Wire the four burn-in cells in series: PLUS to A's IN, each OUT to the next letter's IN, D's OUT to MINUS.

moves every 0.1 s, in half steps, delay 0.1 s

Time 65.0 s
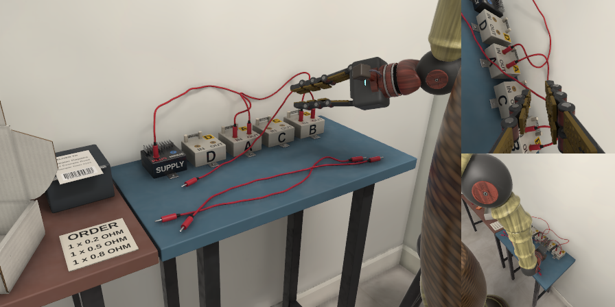C526 R537575469422538550487413547023e592448406

R452498469537450450500
R455498469539450451500
R455498469538448454500
R455496469539446456500
R454496472539444459500
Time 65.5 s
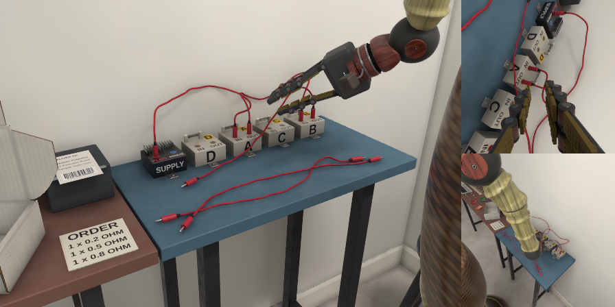C526 R525576461424557530439421497023e584439401

R456498471537442460500
R456498471536442461500
R457498472535440464500
R457500469534438465500
R459502471534438465500
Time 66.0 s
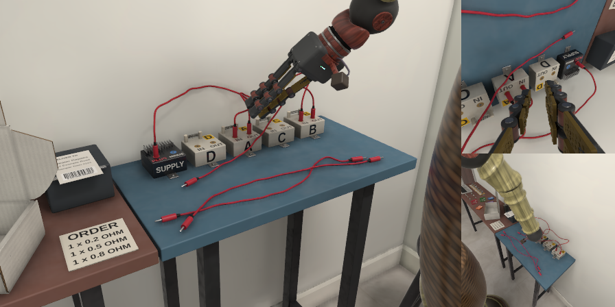C526 R513576454435575513435455439023e575433397

R457502469532436466500
R457502469529436466500
R459504471528434467500
R456504471525432469500
R457508469523432471500
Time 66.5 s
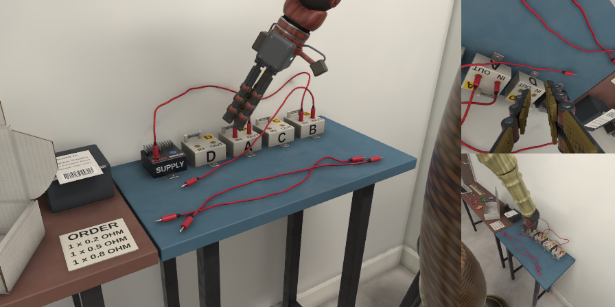C526 R502578447455589502477491403023e561427396

R457510469523430471500
R456514468520430470500
R455514469517430470500
R455522469515428469500
R456530468513428470500
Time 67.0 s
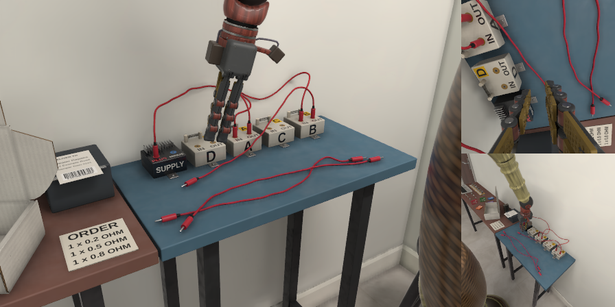C526 R490582439481598498540505409023e541426398

R461542471511434472500
R468548477508442474500
R482544486505464484500
R494532495502484493500
R502514499
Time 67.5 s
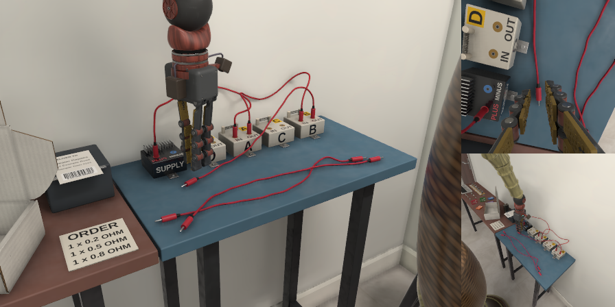C526 R482594434500600499574499433023e526437396

hold
hold
hold
hold
hold
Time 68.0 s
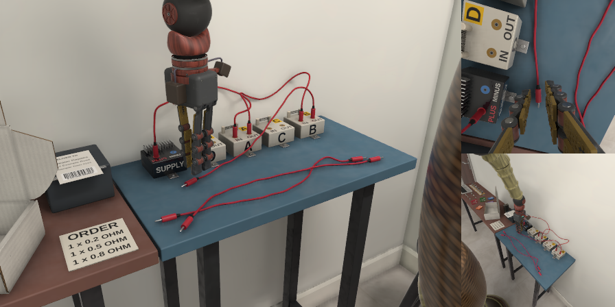C526 R482595434500600500574500433023e526437396

R504496502
hold
hold
hold
R503506500
R503516500
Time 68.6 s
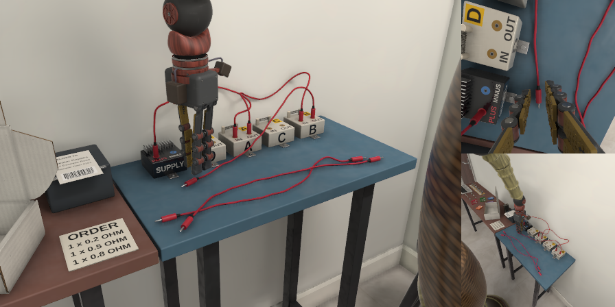C526 R482595435500600500574500433023e526438397

R503524500500502500500
R500524500
R503522498
R503514498501500502477
R504508499
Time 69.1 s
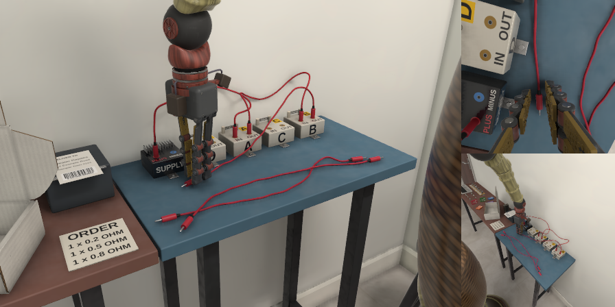C526 R482601435500600499574499433023e525443398

R503502500
hold
hold
hold
hold
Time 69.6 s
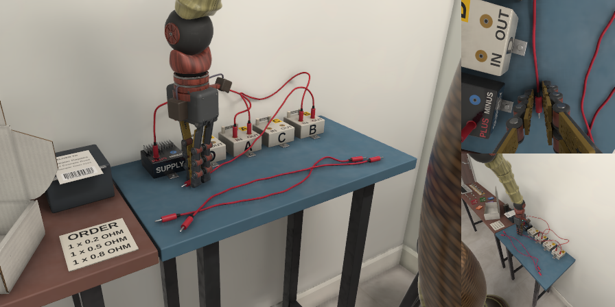C526 R482603435500600500574500433010e525444398

hold
hold
R503480500
R506460501506498501500
R510434507517492500500
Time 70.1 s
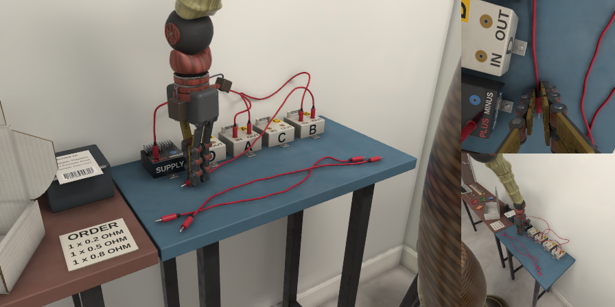C526 R482601435499600500574501433009e526440397

R519420508529486499500
R526418515534482499500
R532424516536480498500
R535432521538482497500
R539436526541482495500
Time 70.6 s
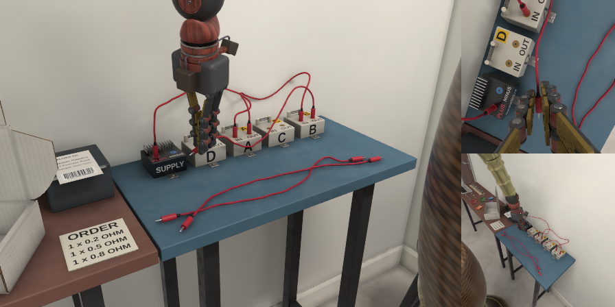C526 R488582438497596526583517446009e536425383

R543442528541482495500
R550444530542482493500e557504445
R557448533546482491500
R560450538547482490500
R565448544550482487500
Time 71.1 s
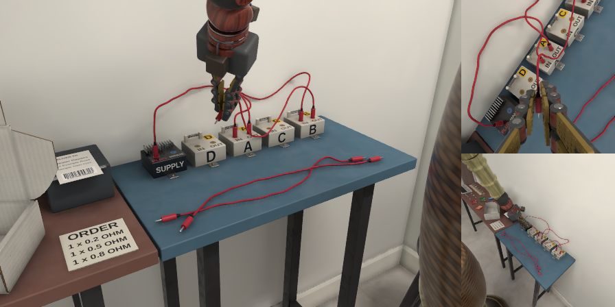C526 R500568445495581559591528470009e552425369

R568446552554480485500
R570446560557480483500
R568452569557482483500
R562466581554484482500
R552484586551484482500
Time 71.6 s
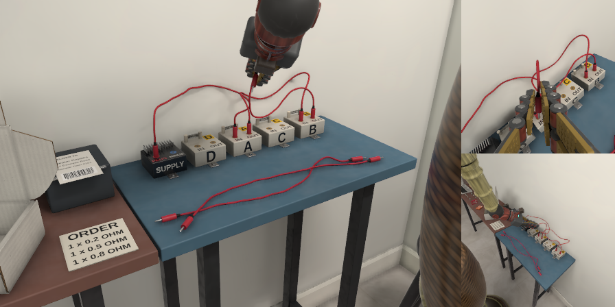C526 R517556461490547587598522499009e554428375

R534516569544486485500
R522542546536486488500
R515556531530486490500e468606581
R514562522528486491500
R509574516527486493500
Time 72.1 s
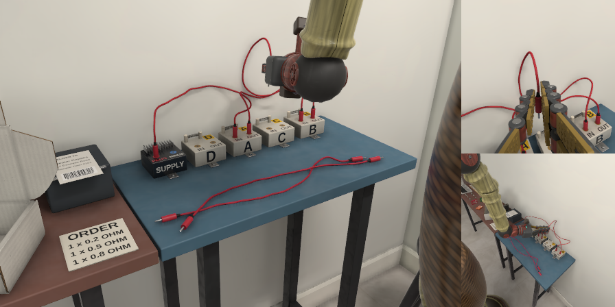C526 R522564475482518597598508517009e550452392

R509578508526488495500
R508574504522490496500
R507570500515492496500
R504554499
R503534498502498499500
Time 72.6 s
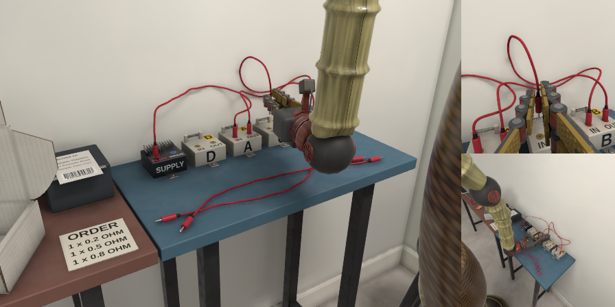C526 R524584478473501596596500527009e552481398

R502514499
hold
hold
hold
R502500496503500500500
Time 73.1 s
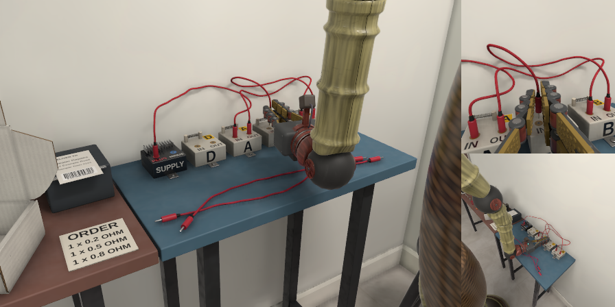C526 R524587478473501596596500527009e552483398

R502504493504500499500
R502506493
R502504499
R500504500
R501506502
